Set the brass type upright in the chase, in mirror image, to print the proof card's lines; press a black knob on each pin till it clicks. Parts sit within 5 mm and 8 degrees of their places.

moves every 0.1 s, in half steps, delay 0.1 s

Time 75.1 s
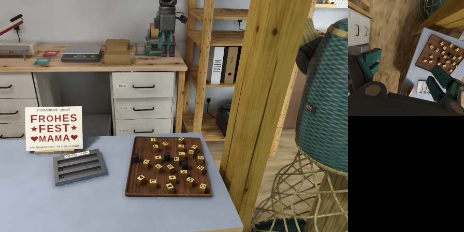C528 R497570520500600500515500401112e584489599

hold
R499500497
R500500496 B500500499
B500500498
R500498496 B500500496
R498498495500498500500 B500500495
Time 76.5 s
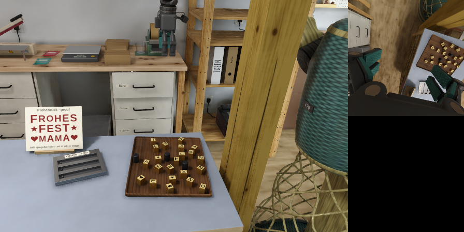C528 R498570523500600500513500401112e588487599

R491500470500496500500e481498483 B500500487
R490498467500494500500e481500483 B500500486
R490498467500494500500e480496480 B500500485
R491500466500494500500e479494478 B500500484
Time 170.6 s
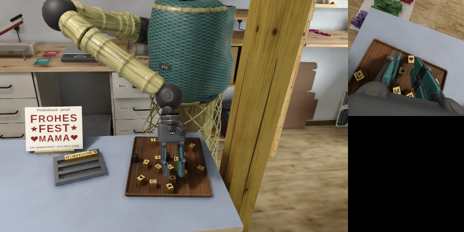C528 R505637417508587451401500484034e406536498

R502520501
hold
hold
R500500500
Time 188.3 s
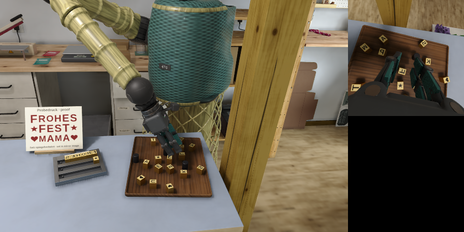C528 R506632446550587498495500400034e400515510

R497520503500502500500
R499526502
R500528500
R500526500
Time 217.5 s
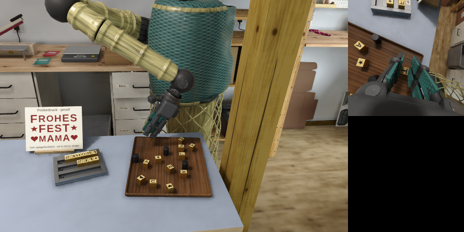C528 R483631473451587492484500599021e408526500

R423466451500490500500e441474544
R404476440500490500500e428486549
R397484437500490500500e430494550
R394492434499488502500e435496548
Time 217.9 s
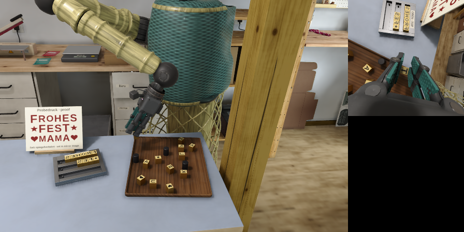C528 R464626461452587489477500597021e393523510

R394496434499488502500e441500546
R396498434497488501500e444506543
R396500434498488499500e449508541
R396504434500488500500e453512536
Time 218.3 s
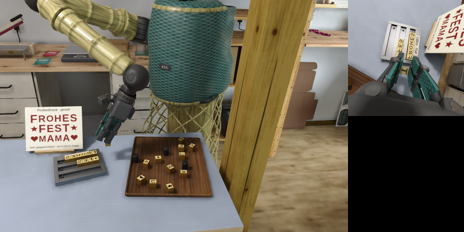C528 R441625446453587485469500595021e381524520

R397510435499488502500e460516531
R413516444497490501500e469520521
R435520458497492501500e479520513
R465522476e489516504
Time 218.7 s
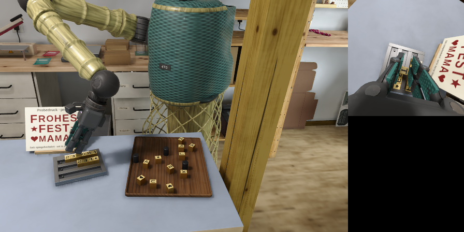C528 R421629435454587481462500593021e374528525

R489520491e497514497
R501512498
R503506499
R502504501
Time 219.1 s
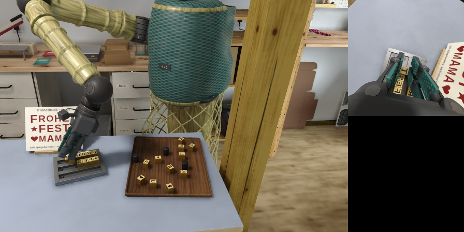C528 R420632433454586480461500592021e374530525

hold
hold
hold
R504506502
R506512501
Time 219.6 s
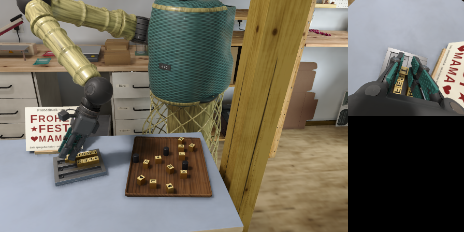C528 R420633433454586481461500592021e374530524

R504520500
R504524502
R504522502
R504516502e497516497
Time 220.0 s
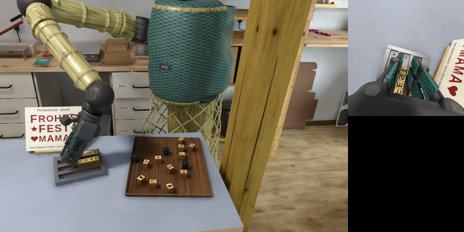C528 R421637434454586481461500592021e375532522

R502514501
R502512501
R502506501
R504504502
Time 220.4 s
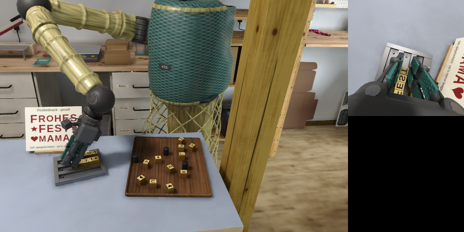C528 R421640434453586480461500592021e374534522

hold
hold
R504504502501500498510
R504504502501500498505
hold
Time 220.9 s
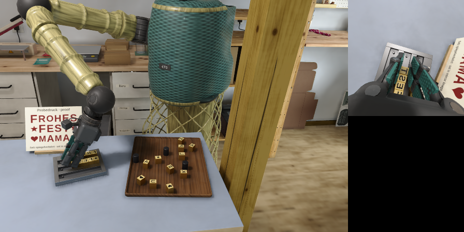C528 R421640434454587481461500592031e374534522

hold
R500490500
R500474500500502500500
R520462504500518500500
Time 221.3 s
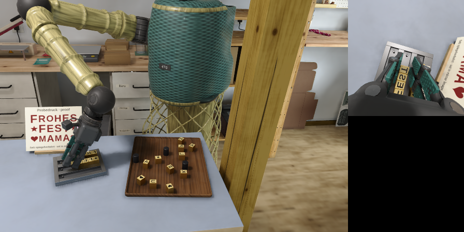C528 R421639434454587481462500592026e375533522

R552456512500544500500e541486466
R583460515502564501508e564494445
R603468519502576501500e581502431
R615478522502580501500e583508431
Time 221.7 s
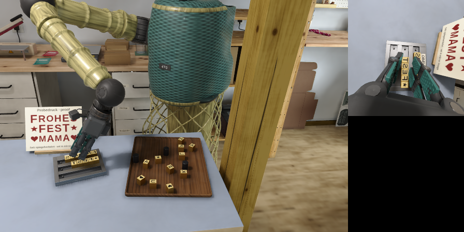C528 R434630436451587498496500600031e386531512

R619484524500582500500e580514437
R620490524502584501500e575522443
R620494524502584501500e567526451
R623496523500582500500e557528460
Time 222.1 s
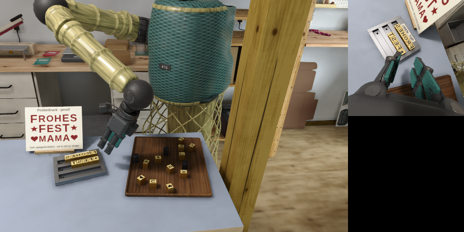C528 R459627441458587527554500584034e402534500

R623500523500582500500e548528466
R615506522503580499500e541526472
R603514519503572499500e529526480
R577520514501554498500e516522488
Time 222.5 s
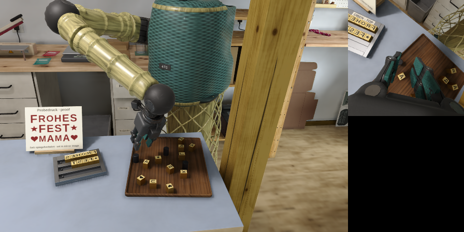C528 R484627446480586546592500539034e411540494

R538524508498530499500e505518493
R512520503498512499500
R504512502501504498500
hold
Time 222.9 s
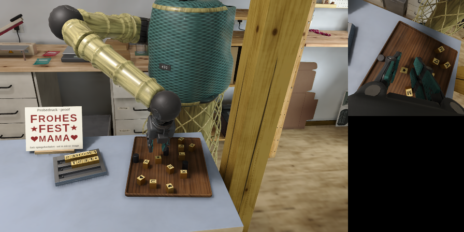C528 R492632448489587549598500521034e412542493

hold
R500500500
hold
hold
hold
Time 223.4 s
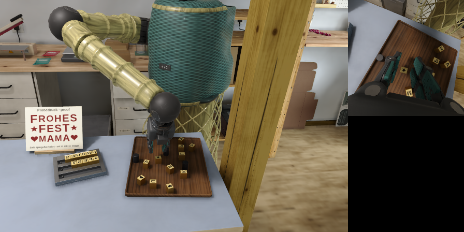C528 R492632447490587549598500521034e412543493

R504510502500502500500
R505520504
R505526504500502500500
R502528501e499518497
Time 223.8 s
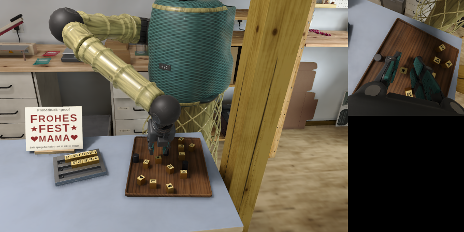C528 R493636448490586549598500519034e413544493

R500526500e502520495
R500520500e502514496
hold
R502502501
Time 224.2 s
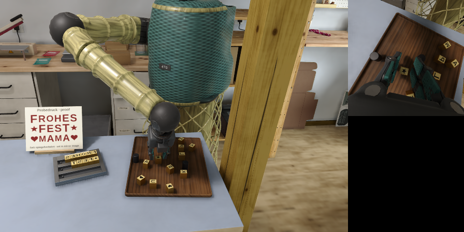C528 R493640448491586549598500519034e413547492

R500500500500500500466
R500500500
hold
hold
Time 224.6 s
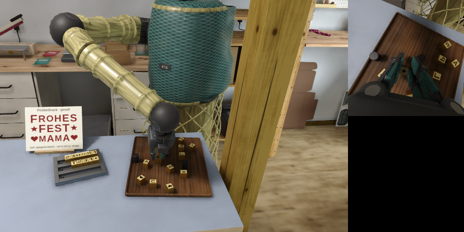C528 R493640448491586549598500519021e413547492

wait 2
R500482500
R498466499500498500500
R490452498498490499500e494470508
R474450495500476500500e494472508
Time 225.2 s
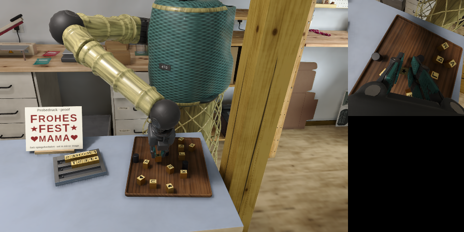C528 R492635448490587549598500521021e412543493

R438456488500454500500e485472513
R404468480500436500500e474472519
R386478476499428502500e462470527
R380486476499422502500e456472531
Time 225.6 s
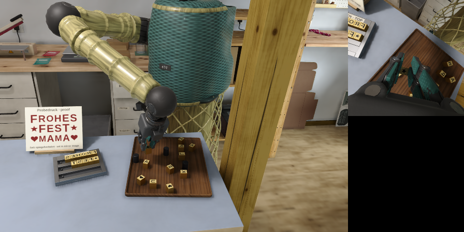C528 R477627445473587542583499555021e407537497

R378492475499420502500e449472537
R376494474499422502500e439472545
R378498475499422502500e432476551
R379502473499420502500e426480559
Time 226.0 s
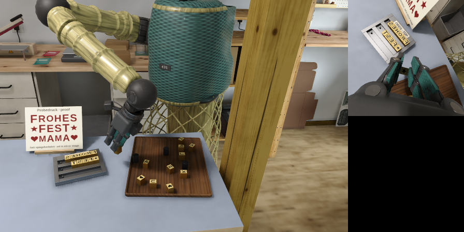C528 R450625439455587520539500592021e394532507

R380504474500420500500e420484568
R382508475500424500500e418490573
R396514478498432499500e423498571
R418520484498444499500e436506561
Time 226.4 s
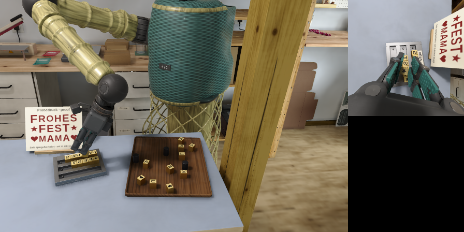C528 R425627434451587492483499599021e377530521

R452522490497464501500e462510536
R483522495499482502500e484512512
R499516497500494500500
hold
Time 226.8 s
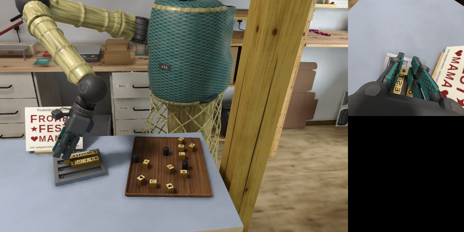C528 R416631432454586481461500592021e372532526

hold
R500500500
R500500500
hold
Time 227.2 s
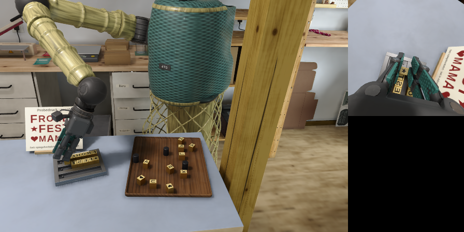C528 R416632432454587481461500592021e371532526

hold
R502506501
R503512499
R503518499
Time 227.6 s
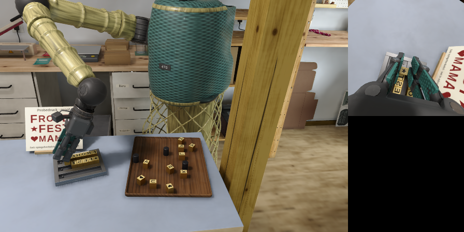C528 R416633432454587481461500592021e372533526

R502522501
R504522502
R504518502
R504512502e499510497
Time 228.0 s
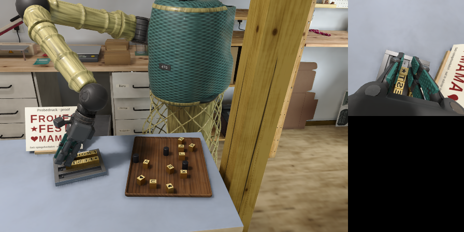C528 R416638432454587481461500592021e372535524

R501508503e496512500
R501506503
R502504501
hold
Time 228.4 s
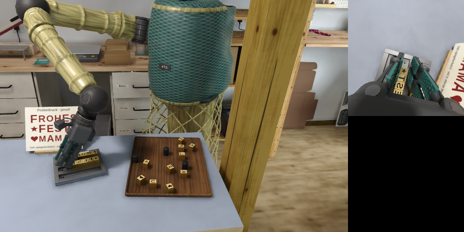C528 R416639432454587480461500592021e372536524

hold
R502504501500500500510
R502504501500500500505
hold
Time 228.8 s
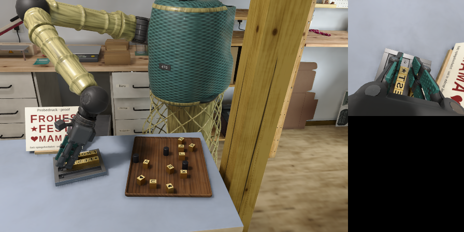C528 R417640432454587481461500592028e372536524

hold
R500490500
R500474500500502500500
R519460495500514500500
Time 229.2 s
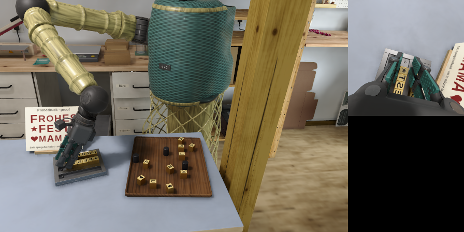C528 R416637432454587481462500592026e372535524

R551454489500530500500e543486462
R587460481500546500508e570496435
R613470475502558501500e596504415
R629478474502564501500e613512407
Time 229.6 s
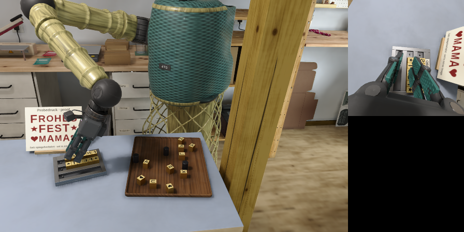C528 R433629428450587496493500600034e386533512

R634486474500564500500e615524413
R632492473500564500500e615530422
R632500473500564500500e614538430
R622506475500558500500e615522441
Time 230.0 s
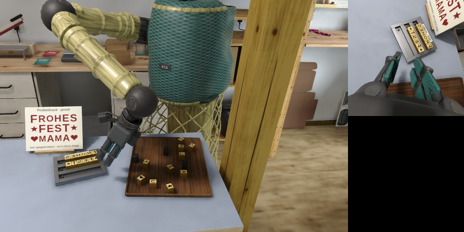C528 R462627422455587520541500591034e411539495

R605514479500550500500e607508455
R574518486500536500500
R536524494498520499500
R507522499
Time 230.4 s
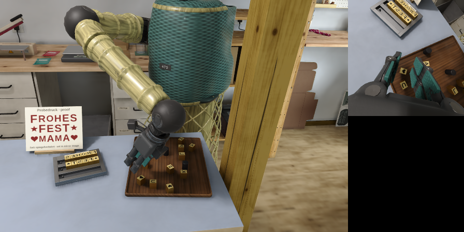C528 R479631419462586533564500577034e428542488

R498510499
R500504500500500500500
hold
hold
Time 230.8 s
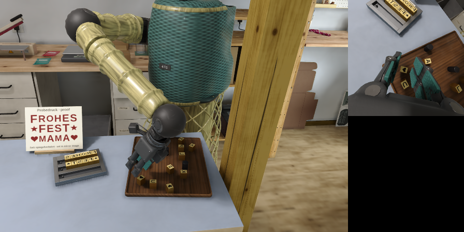C528 R479632419462587533565500576034e428543487

hold
hold
hold
R500508504
R500518509500502500500
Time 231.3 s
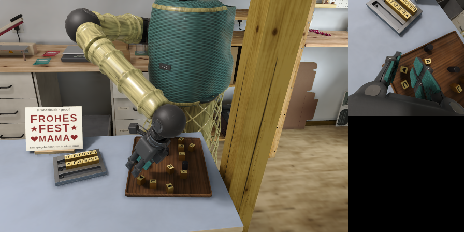C528 R479632419462587532565500576034e428543487

R499526506
R499530502e497524497
R500526500
R500518500
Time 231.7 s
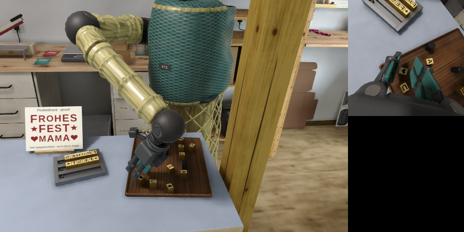C528 R478638420462587533566500576034e427547487

R502508501
R502504501
hold
R500500500500500500466
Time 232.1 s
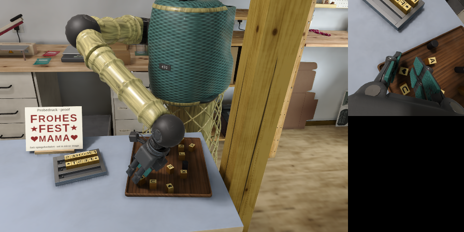C528 R478640420462587533566500576034e428548487

hold
hold
hold
hold
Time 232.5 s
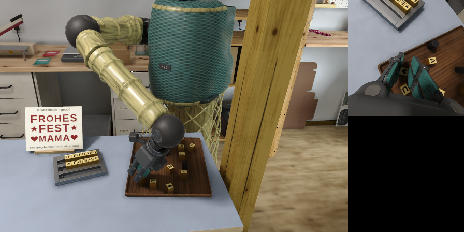C528 R478640420462587533566500576021e428548487

hold
R500480500
R497460501500496500500
R484444506500480500500e480456515
R462438512500460500500e461446524
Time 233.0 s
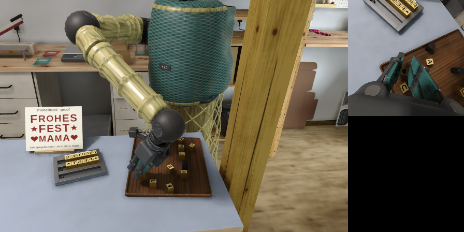C528 R477633420460587530560500580021e426542488

R429450521500440500500e433440538
R407468529500426500500e409440554
R394484532500420500500e395446565
R392496533502420501500e389458574
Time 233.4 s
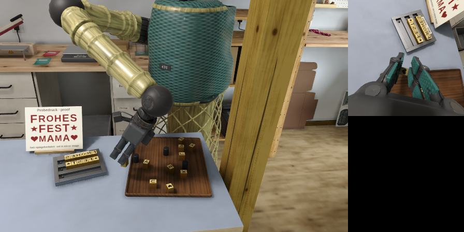C528 R456625427450587502505500600021e408529499

R401510531502424501500e391476574
R416520527501432498500e403486571
R446526518500456500500e439498545
R479526508500478500500
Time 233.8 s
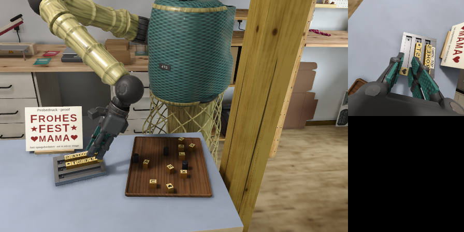C528 R441629432453587482465500594021e388526513

R497518501
R501508498500498500500
R500500500
hold
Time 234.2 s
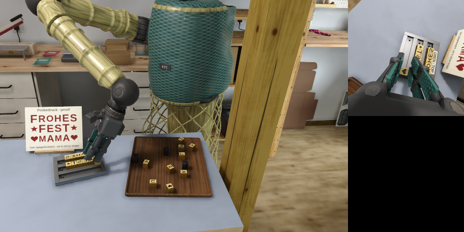C528 R440632432454587480461500592021e387527514

hold
hold
hold
hold
hold
